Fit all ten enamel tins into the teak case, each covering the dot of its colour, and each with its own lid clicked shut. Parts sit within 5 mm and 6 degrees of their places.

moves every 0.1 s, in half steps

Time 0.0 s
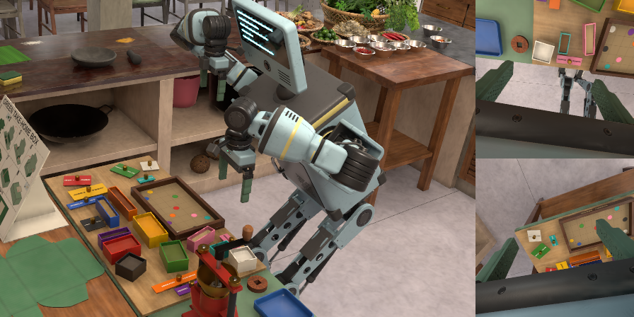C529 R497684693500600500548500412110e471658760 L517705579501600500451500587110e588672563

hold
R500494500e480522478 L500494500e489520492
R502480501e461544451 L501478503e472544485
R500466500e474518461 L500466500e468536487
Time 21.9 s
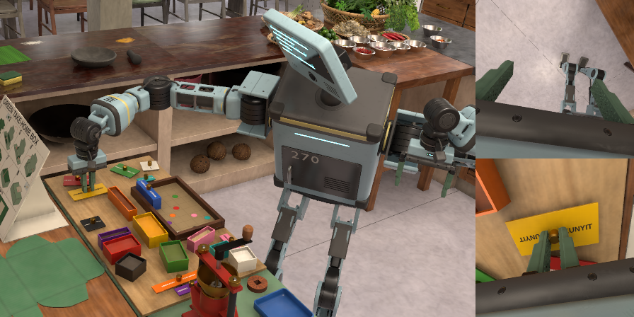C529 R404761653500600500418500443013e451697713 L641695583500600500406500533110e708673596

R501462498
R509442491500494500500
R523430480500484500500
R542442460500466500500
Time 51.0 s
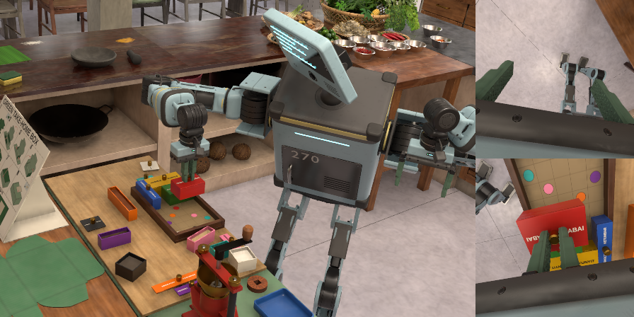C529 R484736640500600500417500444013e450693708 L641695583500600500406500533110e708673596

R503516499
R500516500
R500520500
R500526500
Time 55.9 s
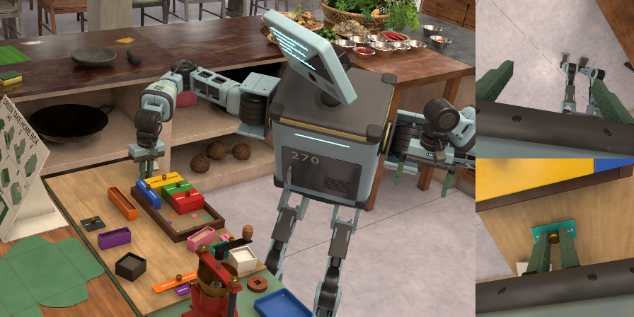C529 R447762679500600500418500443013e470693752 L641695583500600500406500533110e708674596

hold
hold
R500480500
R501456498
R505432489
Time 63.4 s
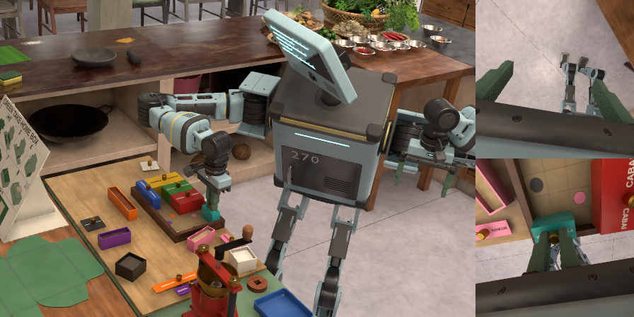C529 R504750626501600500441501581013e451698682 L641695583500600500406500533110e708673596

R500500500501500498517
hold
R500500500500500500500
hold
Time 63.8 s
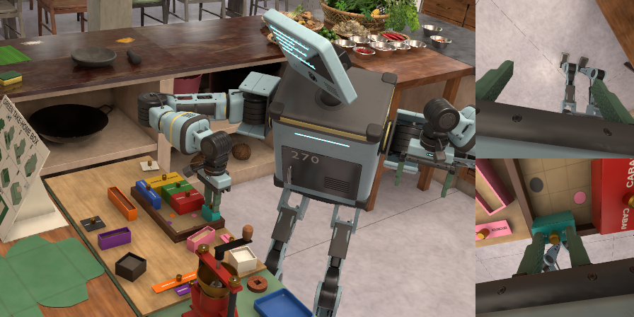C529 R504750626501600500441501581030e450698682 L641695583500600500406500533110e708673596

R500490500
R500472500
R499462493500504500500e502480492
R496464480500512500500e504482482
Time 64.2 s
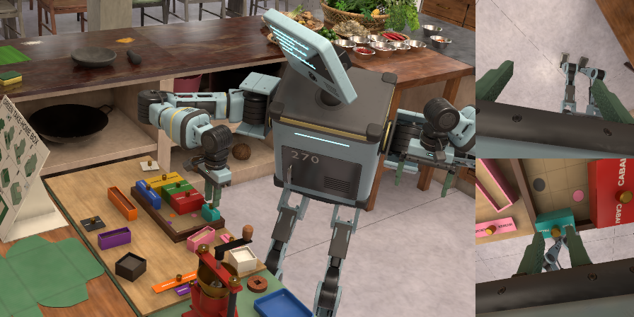C529 R504745625501600500442501581030e451696682 L641695583500600500406500533110e708673596

R494476457501526503500e506488465
R491490429501542503500e511494445
R489500405499554502500e521498430
R486500393499562502500e526500424
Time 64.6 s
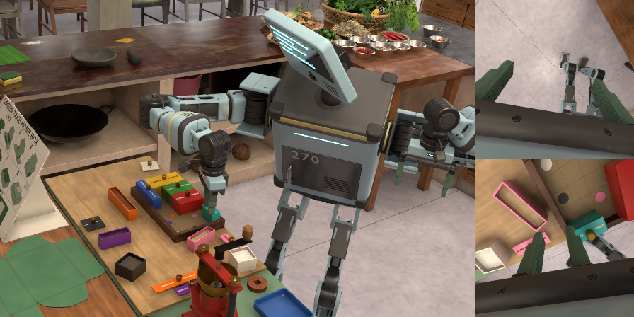C529 R501742608500600500474500597030e453695671 L641695583500600500406500533110e708673596

R484500387500566500500e532498422
R484504387500568500500e536502422
R486502388499568502500e539498426
R486504388499568502500
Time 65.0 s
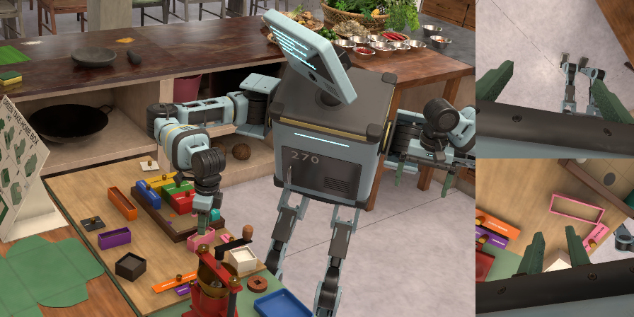C529 R498742583500600501525499597030e461694653 L641696583500600500406500533110e708673596

R485508386497568501500
R485518386497568501500
R485530395499564502500
R487534409499554502500
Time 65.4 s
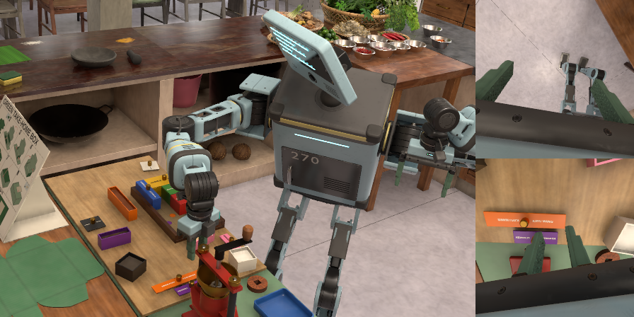C529 R495746559501600501568499573030e475696636 L641695583500600500406500533110e708674596

R489532423499546502500
R492520443499534502500
R494508463499522502500
R495502482
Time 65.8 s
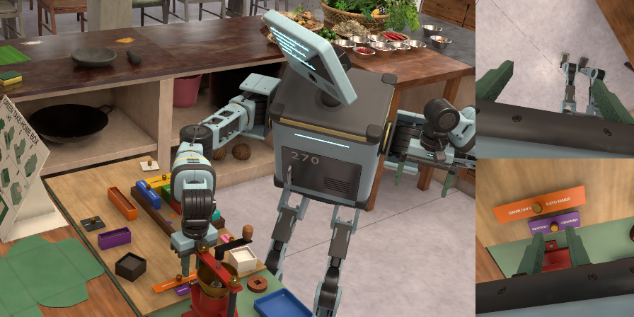C529 R494749549501600501583499556030e489697625 L641695583500600500406500533110e708674596

R498502495497502501500
hold
hold
R499518497
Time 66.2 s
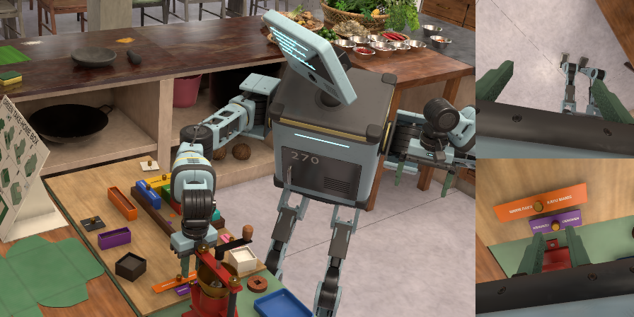C529 R493750548500600500583500556030e489697625 L641695583500600500406500533110e708674596

R499536497
R499544497
R499542497500498500500
R500532500
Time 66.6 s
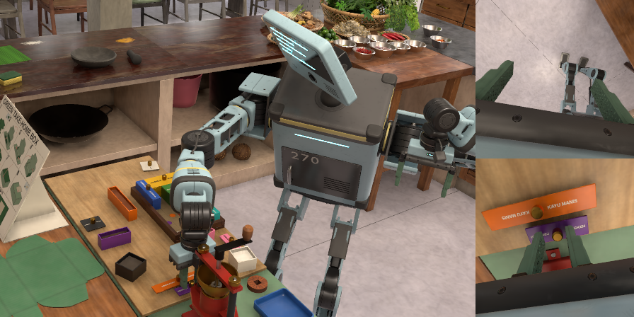C529 R493759548500600500582500557030e490701625 L641695583500600500406500533110e708674596

R500518500
R500508500
hold
R500502500500500500470
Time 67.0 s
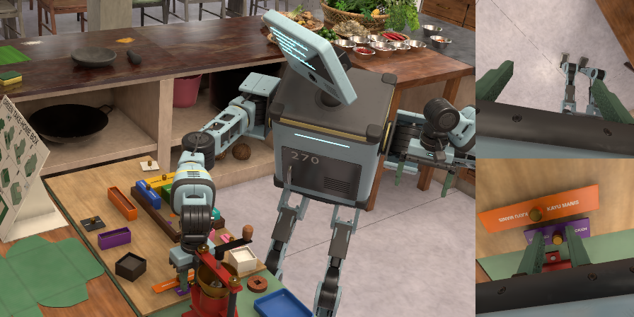C529 R493760548500600500582500557030e491703625 L641695583500600500406500533110e708674596

hold
hold
hold
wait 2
R499484502
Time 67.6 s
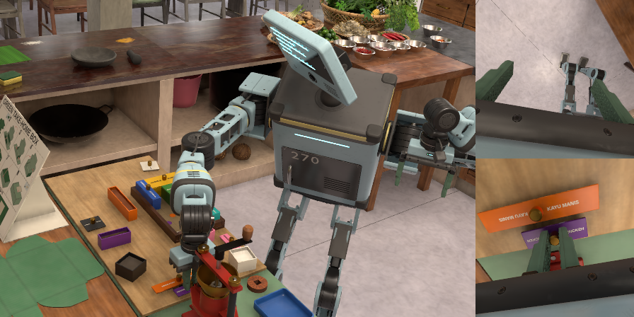C529 R493760547500600500582500557013e490703625 L641695583500600500406500533110e708674596

R496464503
R483438512
R463428524500502500500
R439442543
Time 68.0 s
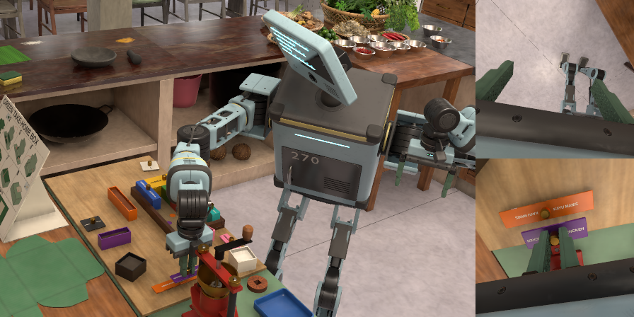C529 R489749550500600500583500556013e485697628 L641695583500600500406500533110e708674596

R421468557500502500500
R408486564500502500500
R406494568
R406498569502502501500
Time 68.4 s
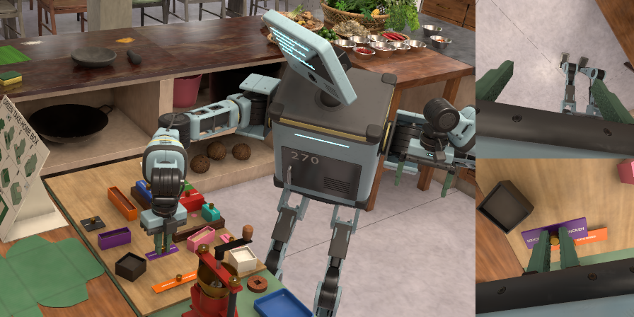C529 R470744564500600500583500556013e470695641 L640695583500600500406500533110e708674596

R406500569502504501500
R406500568e457494564
R406500568500502500500
R412500561
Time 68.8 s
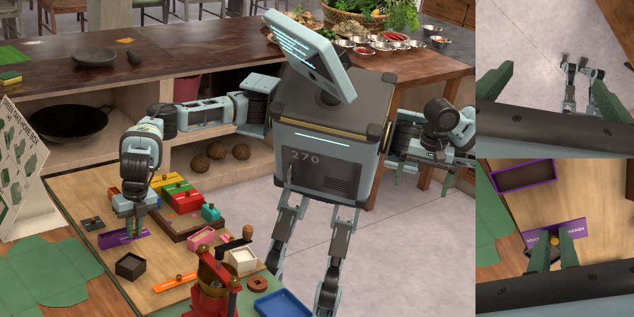C529 R449744579500600500584500554013e460695656 L641695583500600500406500533110e708673596

R423502556500502500500
R445498540
R466500523
R486500511
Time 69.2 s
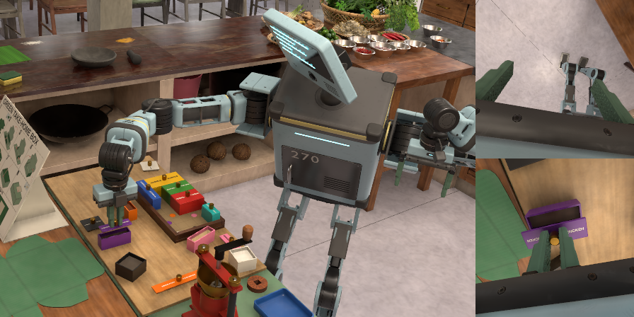C529 R437744588500600499585500553013e456695663 L640695583500600500406500533110e708673596

R496500504
hold
hold
R501512503500502500500
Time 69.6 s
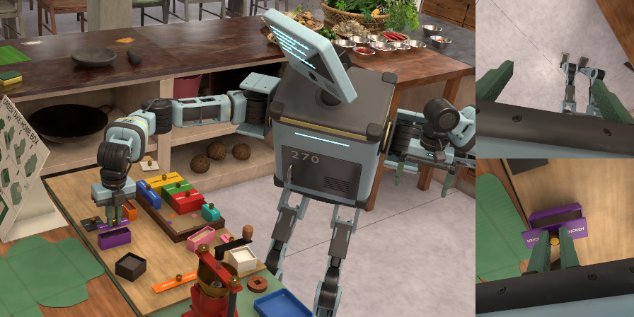C529 R436745589500600500585500553013e456695663 L641695583500600500406500533110e708673596

R501522507501504498500
R500526509
R500526504
R500524500
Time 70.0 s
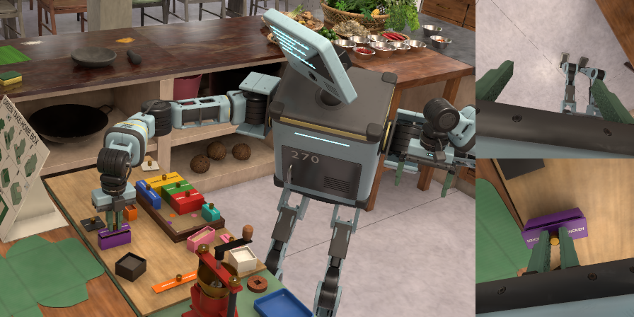C529 R436751590501600500586499551013e456697665 L641695583500600500406500533110e708673596

R500524500
R500526500
R500532500
R499534502
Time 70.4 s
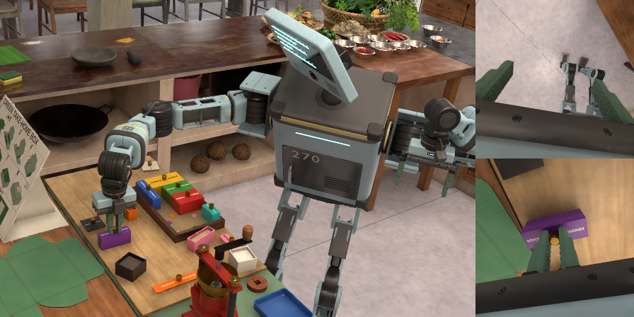C529 R436752590500600499586501551013e456698665 L641695583500600500406500533110e708673596

hold
hold
hold
R505514507502492501500
R513492515503480499500
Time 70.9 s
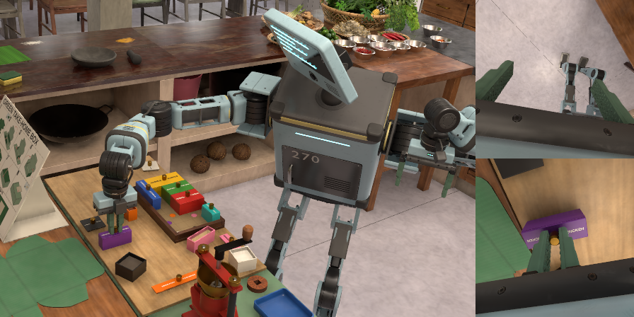C529 R437752591500600499584500555013e455698665 L641696583500600500406500533110e708673596

R524456528503464499500
R533420536500450500500
R541420544498440499500
R544440546501434498500
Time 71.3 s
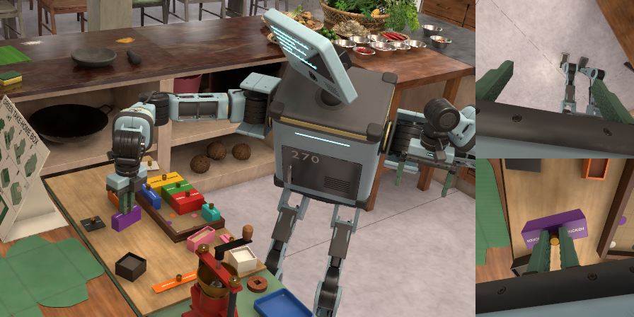C529 R445738599500600499556501583013e452694674 L641695583500600500406500533110e708673596

R545468549501432498500e489484546
R547488550501430498500
R547498550501432498500
R545500549501432498500
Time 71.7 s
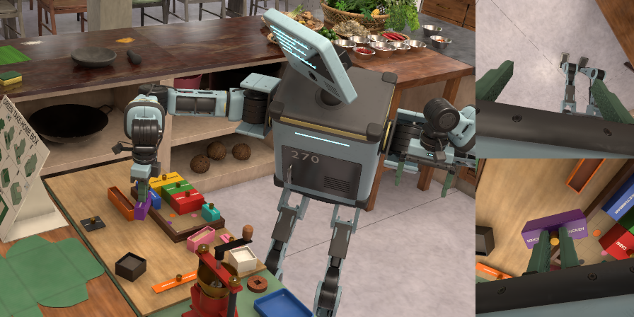C529 R455736610500600499506501600013e450693685 L641695583500600500406500533110e708673596

R545498549501432498500
R546498547501434498500
R542500545501438498500
R538500541501444498500
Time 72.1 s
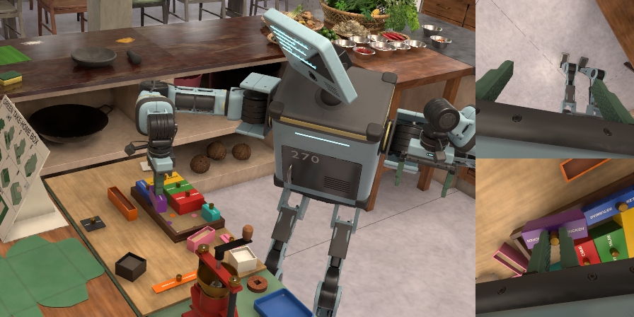C529 R464736621500600500458500591013e449693695 L641695583500600500406500533110e708673596

R528500529500458500500
R516500517502474501500
R507498508
R504498502501498498500
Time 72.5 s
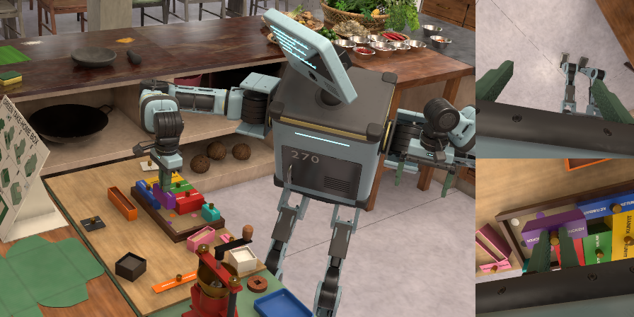C529 R468736624500600500444500583013e449693698 L641695583500600500406500533110e708673596

R500500500
hold
hold
R503506499499502502500
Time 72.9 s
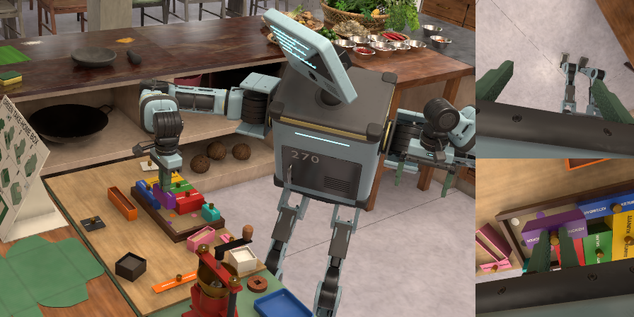C529 R468736624500600500444500583013e449693698 L641695583500600500406500533110e708673596

R507512499497504501500
R505516498
R502518501
R500522500
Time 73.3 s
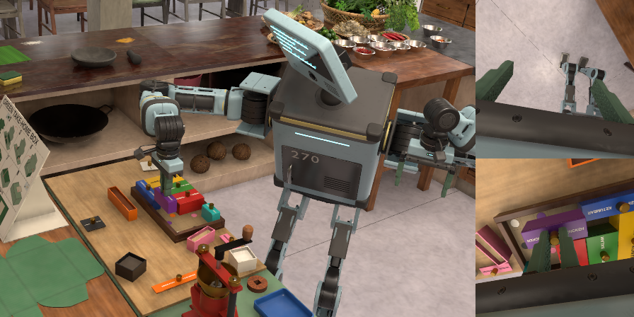C529 R469739624500600499445501584013e449694698 L641695583500600500406500533110e708673596

R500526500
R502530501
R502532501
R497530501
